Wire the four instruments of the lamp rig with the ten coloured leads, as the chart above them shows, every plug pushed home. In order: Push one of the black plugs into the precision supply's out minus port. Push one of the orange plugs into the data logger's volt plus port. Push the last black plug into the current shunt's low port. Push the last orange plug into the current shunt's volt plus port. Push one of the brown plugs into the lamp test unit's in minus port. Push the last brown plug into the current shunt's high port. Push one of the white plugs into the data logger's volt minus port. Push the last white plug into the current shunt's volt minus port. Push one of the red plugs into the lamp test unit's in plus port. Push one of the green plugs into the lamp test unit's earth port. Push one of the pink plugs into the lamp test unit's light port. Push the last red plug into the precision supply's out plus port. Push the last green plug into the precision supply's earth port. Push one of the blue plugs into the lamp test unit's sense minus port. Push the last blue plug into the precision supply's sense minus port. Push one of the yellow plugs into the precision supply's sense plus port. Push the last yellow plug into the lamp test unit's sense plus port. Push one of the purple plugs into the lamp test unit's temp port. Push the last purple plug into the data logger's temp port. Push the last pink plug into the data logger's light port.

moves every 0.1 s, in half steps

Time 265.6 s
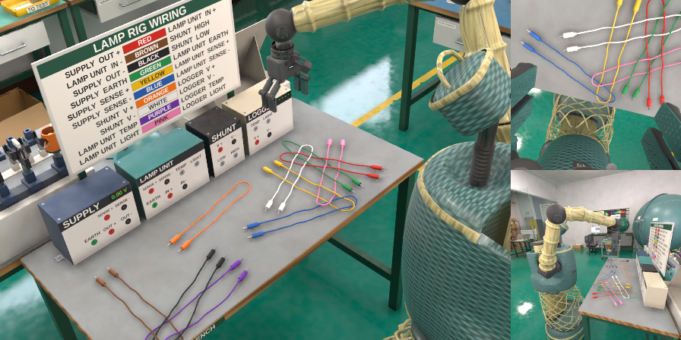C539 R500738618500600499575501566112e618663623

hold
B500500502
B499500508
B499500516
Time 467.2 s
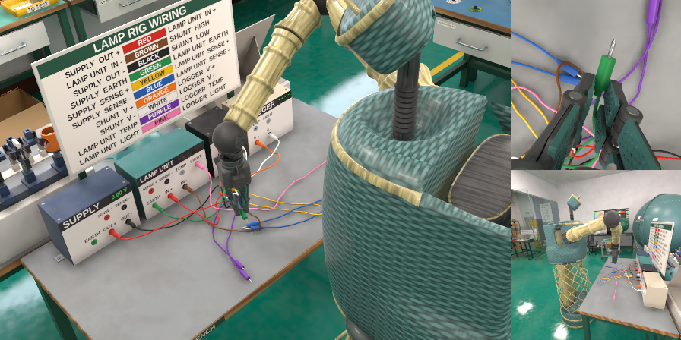C539 R459794571502600495404500471013e530674646

R415508464499574501500e426504464
R413510471501574501500e431510466
R412512478501576501500e433512466
R411514486501574501500e438510465
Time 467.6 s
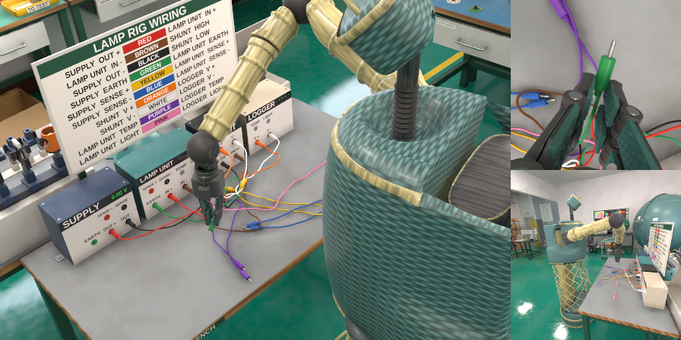C539 R441796564500600495404501526013e514676638

R408514492500574503500e441508462
R403516495500572503500e439514461
R395516496501568501500e437520458
R390514493501556501500e434524452
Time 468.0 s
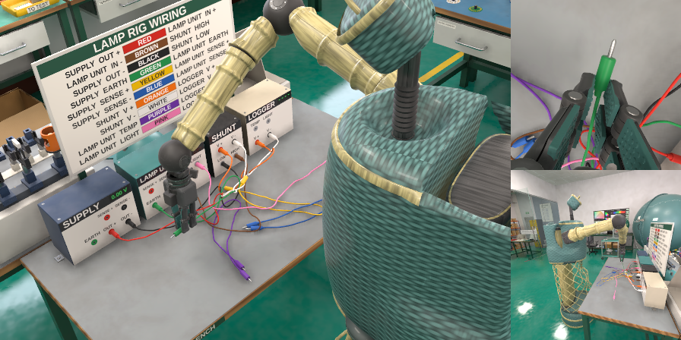C539 R420799563497600496430501572013e500679630

R389510485500542503500e433526448
R400504483500522503500e443524452
R419502482e455520460
R443502485e467518470
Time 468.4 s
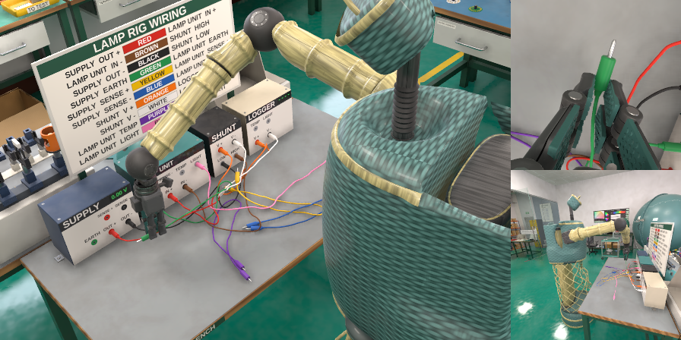C539 R399800560497600497446501584013e488684619

R464500490e480510481
R483500494e489508491
hold
R499500499
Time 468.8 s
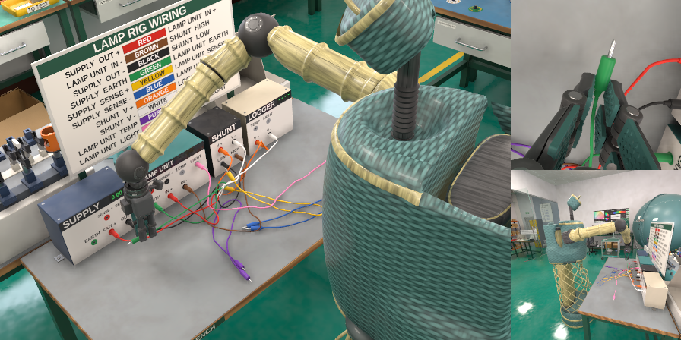C539 R394800558496600497446500584013e485686617

hold
hold
R484502488500500500500
R464504479500504500500
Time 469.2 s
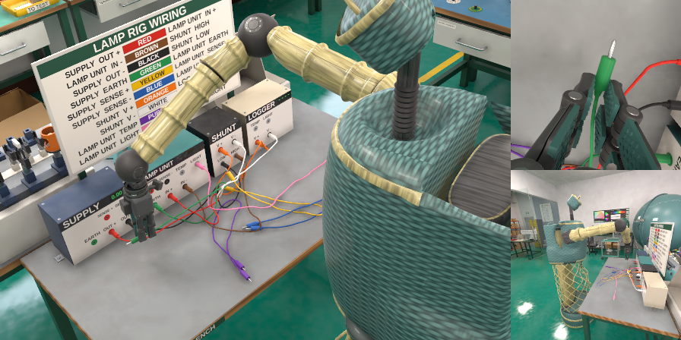C539 R393800558496600497446500584013e484686616

R453508473501522501500e466514463
R452510471500542503500e464510457
R459512476500558503500e468506459
R465512480500568503500e472500461
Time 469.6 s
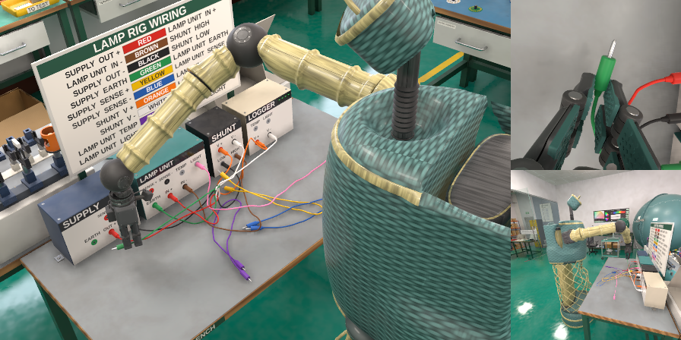C539 R384803553496600499472500596013e477688607

R470512482500572503500e473500462
R471512483500572503500e476496462
R472512482500572503500e477500464
R472510482500572503500
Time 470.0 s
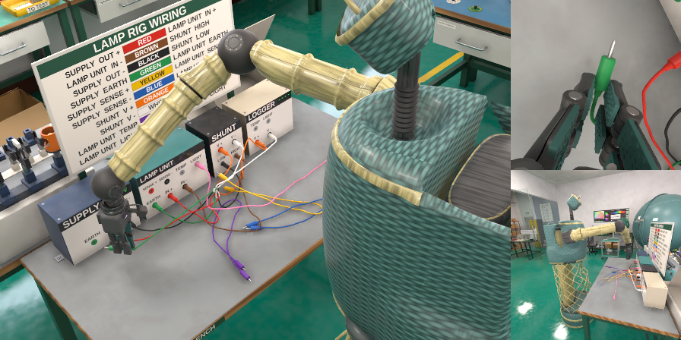C539 R378806550496600502525499597013e471688599

R472512482499570501500
R470512482499566501500
R468514486500556503500e480514467
R469516493498544504500
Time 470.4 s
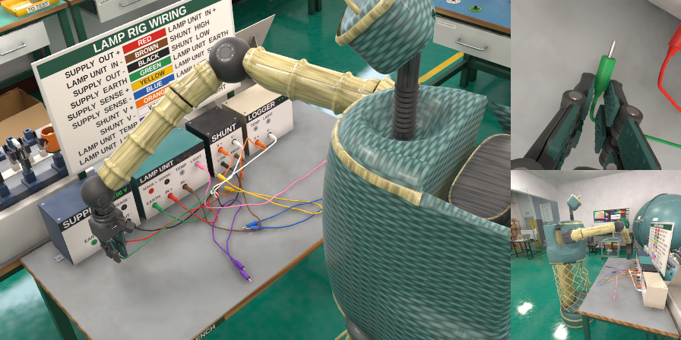C539 R373808547498600504566498575013e466690590

R474516502498526504500
R479514506
R487510504
hold
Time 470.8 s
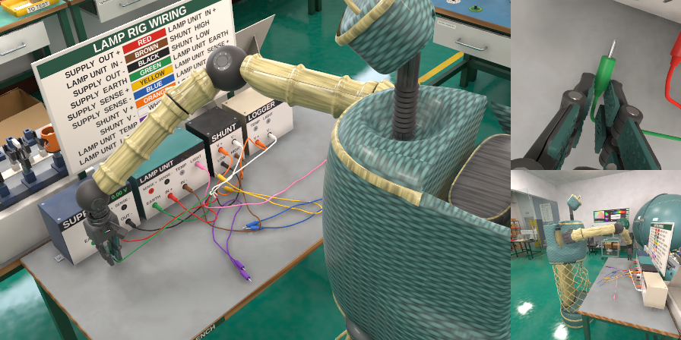C539 R369812548497600504574499568013e464693588

hold
hold
hold
hold
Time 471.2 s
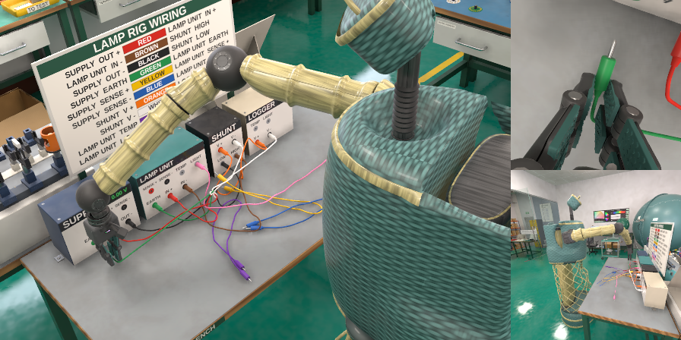C539 R369812548497600504574499568013e464693588

hold
hold
hold
hold
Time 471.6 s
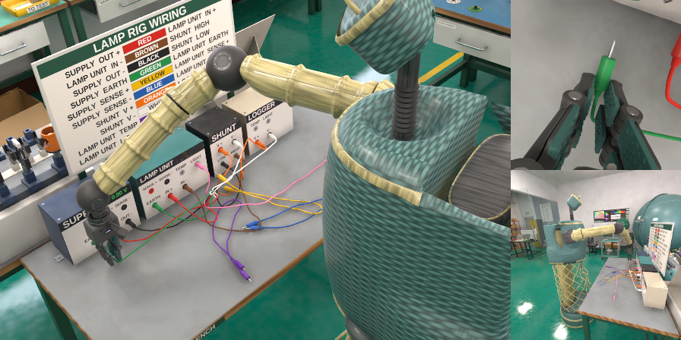C539 R369812548497600504574500568013e464693588

hold
hold
hold
R485500511
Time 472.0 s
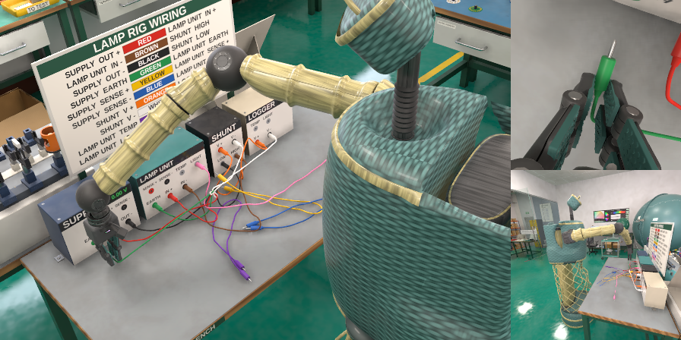C539 R369812548497600504574500567013e464693588

R472500523
R472500526
R478500520
R482500516
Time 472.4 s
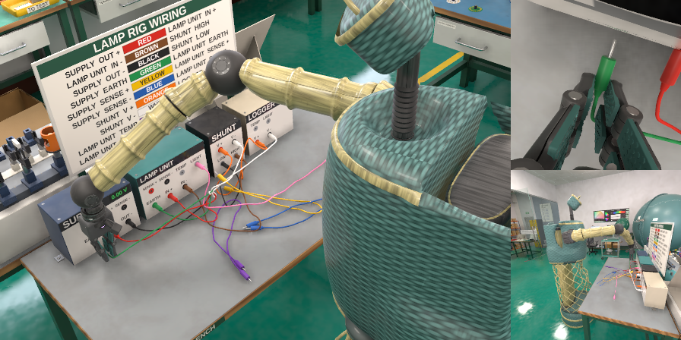C539 R364812553497600504574500567013e464696587

R485500514e501514504
R484500515
R481500518
R481498518
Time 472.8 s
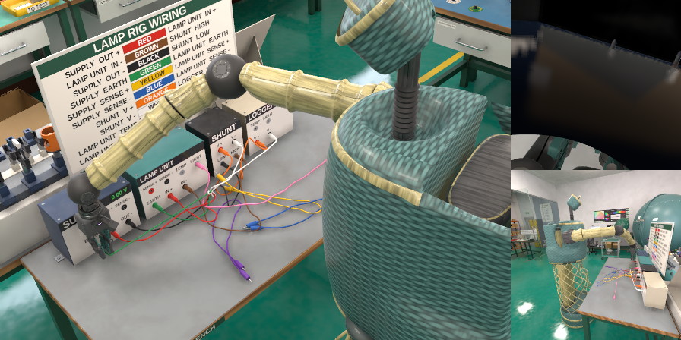C539 R361812556497600503574500567013e463699587

R485498514
R487500512
hold
R493498507
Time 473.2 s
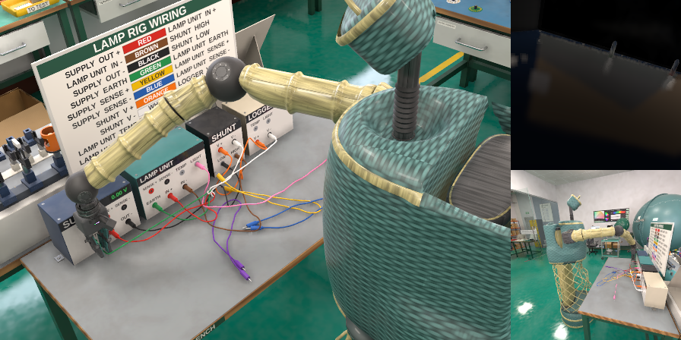C539 R360812557497600503574500567013e463700587

R497498503
R499498501
hold
hold
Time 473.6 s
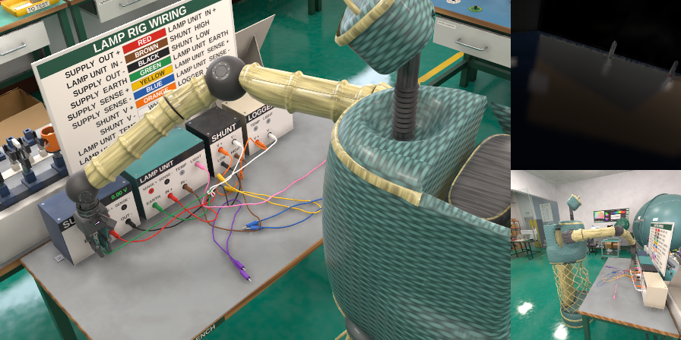C539 R360812558497600504574500568013e463700587

R499498499
R500498497
hold
hold
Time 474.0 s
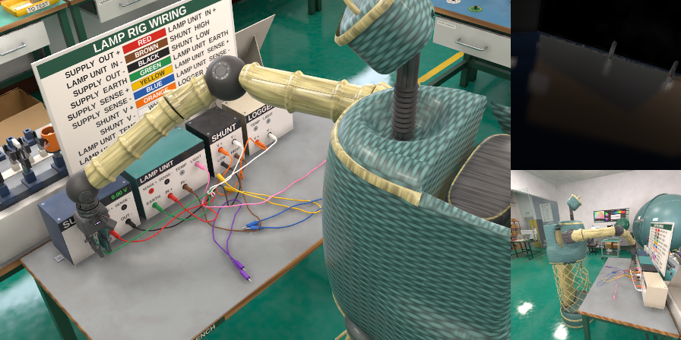C539 R360812557497600504574500567013e463699587

R500498497500500500511
hold
hold
hold
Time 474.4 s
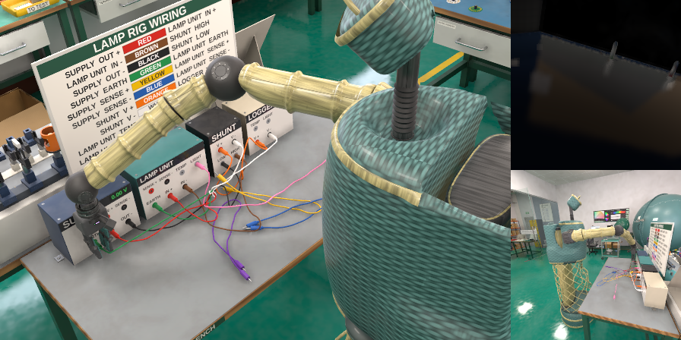C539 R359811557497600504574500567025e463699587

hold
hold
hold
hold
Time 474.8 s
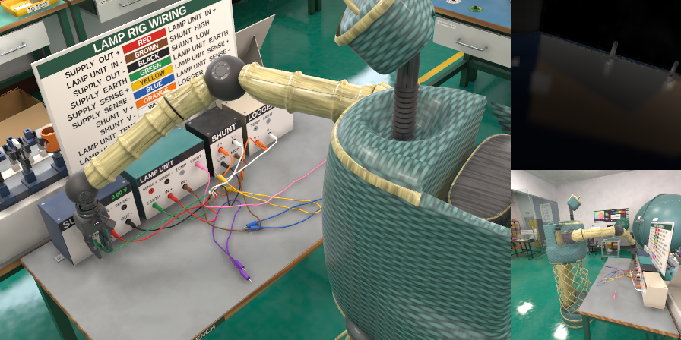C539 R359811557497600504574500567025e463699587

R513482499
R525464501
R554458505499492499500e529450547
R583464508496484496507
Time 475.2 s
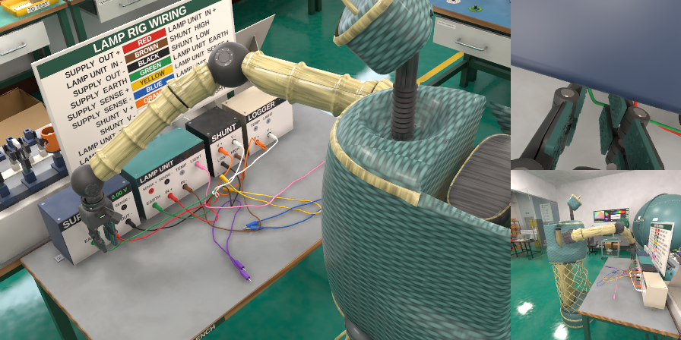C539 R367805558496600504571500570024e466692591

R608476514495478494500
R618492525495478494500e562450579
R622504526496476493500e563462578
R622504526496476493500e564466572
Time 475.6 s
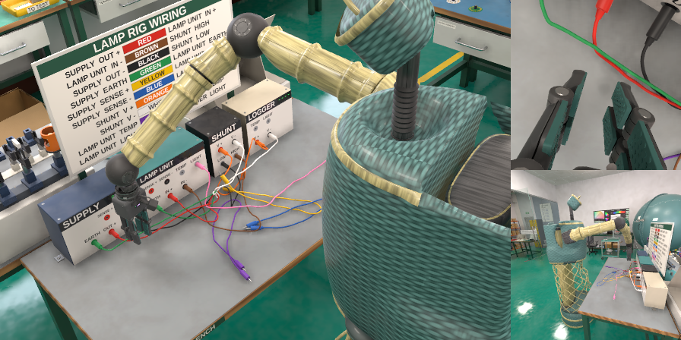C539 R391804562499600501559500581031e478681607

R625504524496474493500e562472568
R624504525496474493500e564474564
R624506525496474493500e564474558
R622504523497474494500e564478555
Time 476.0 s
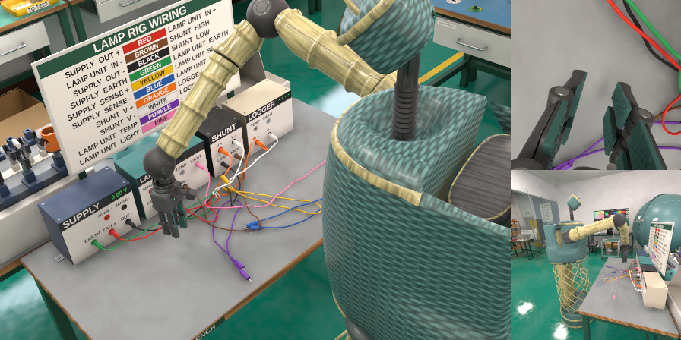C539 R417805567502600498543501590031e492674620

R625504524499472493500e566482554
R624504522498472491500e564484549
R622504523498474491500e565486547
R622504523499474493500e566482542
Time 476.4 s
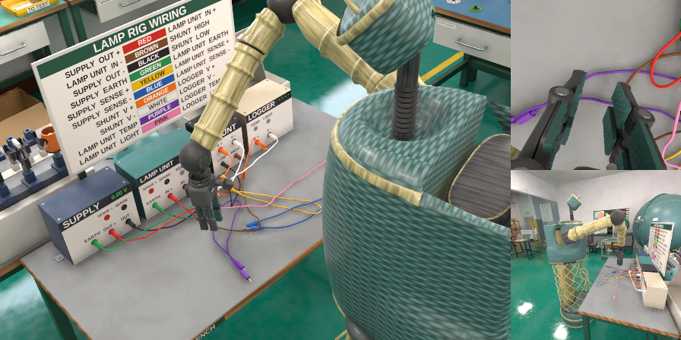C539 R443805571506600498526500597031e506670631

R622504523499474493500e566482540
R625504524499476493500e568486538
R622506523499478493500e566488537
R614508520499480493500e561490531
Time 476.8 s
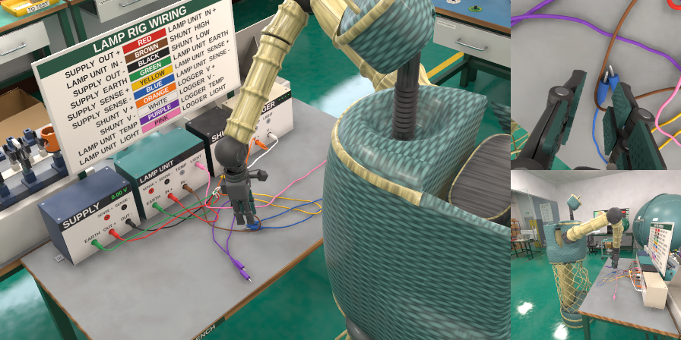C539 R468807576510600499509500600031e520667639

R597512517500482494500e549496523
R577514513500486494500e536500518
R551518508e519506512
R528518504
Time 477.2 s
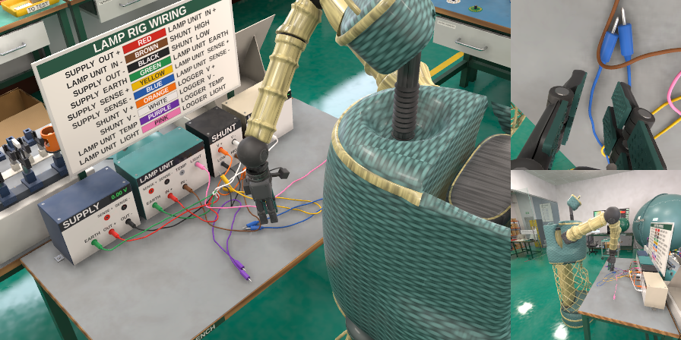C539 R482810579512599500502500600031e528667643

hold
R503502500
hold
hold
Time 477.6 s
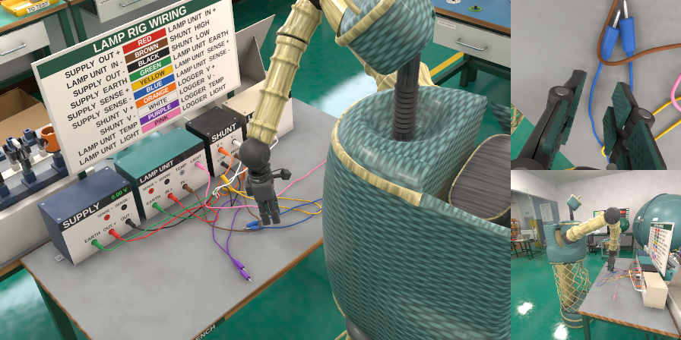C539 R483811579512599500502500600031e528667643

R492498500
R482498501
R482500501
R489504500
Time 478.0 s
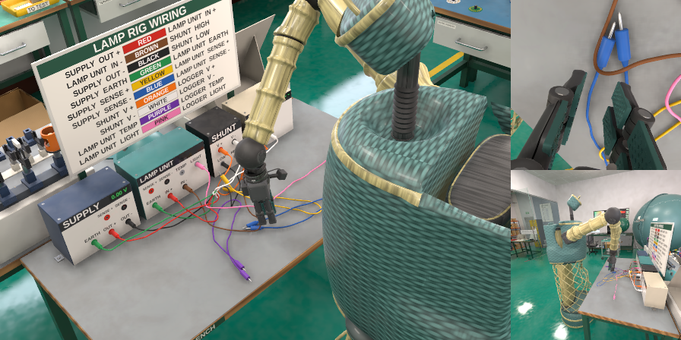C539 R480811579513599500502500600031e527667643

R496504498
hold
hold
R506514497501500501493
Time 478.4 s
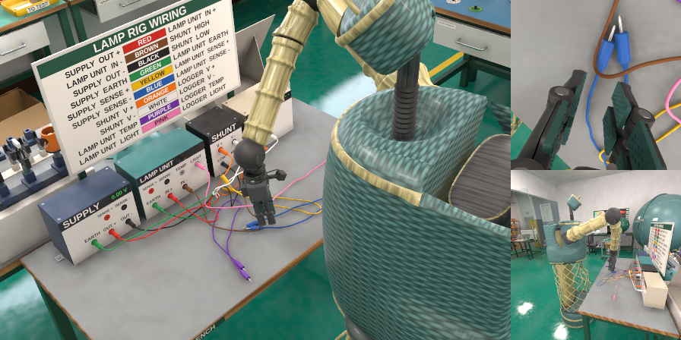C539 R479812579512599500501500600031e526668642

R510530496e490524504
R510536496
R506532497
R501522499
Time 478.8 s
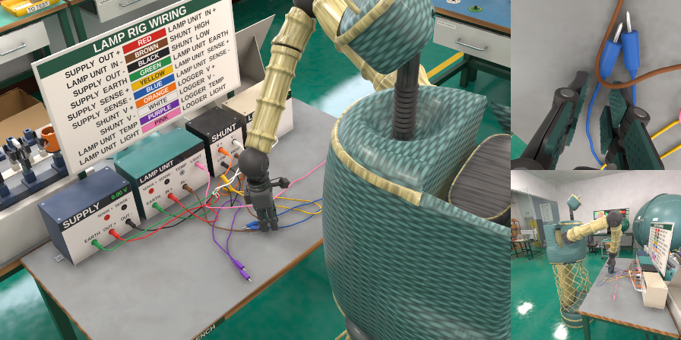C539 R481819578512599500501500600024e523673643

R501512499499498501488
R500506500
R500504500500500500500
R500502500
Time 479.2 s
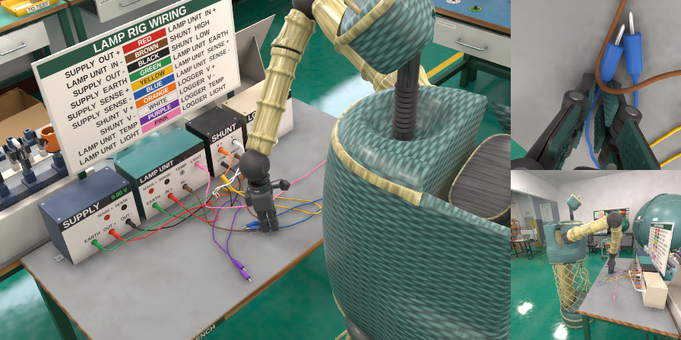C539 R481820578512599500501500600012e523674643

hold
R500500500500500500494
R500500500500500500488
hold
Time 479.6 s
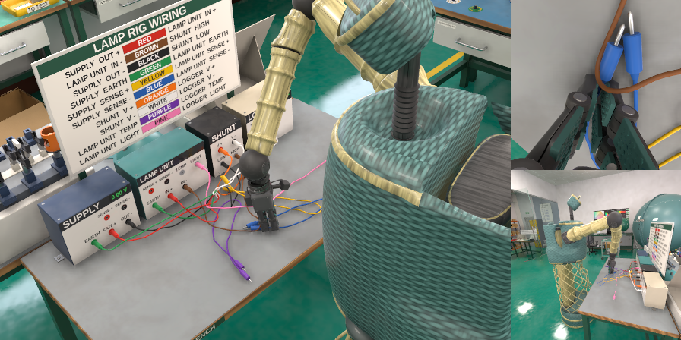C539 R481820578512599500501500600007e523674643

hold
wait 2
R516496496
R534492493
R543494493e524498511
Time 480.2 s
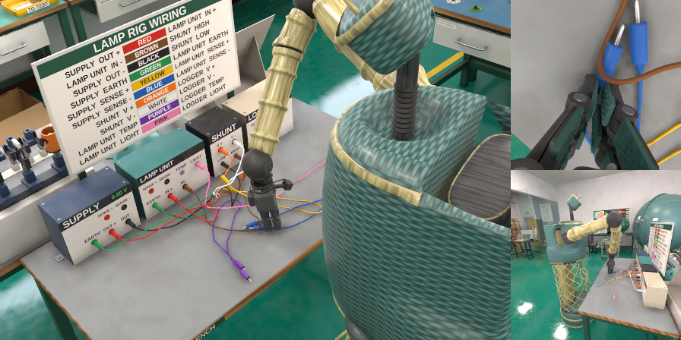C539 R485820578512599500501500600007e524673643

R541496492e522502512
R540498493
R536500494
R524502494
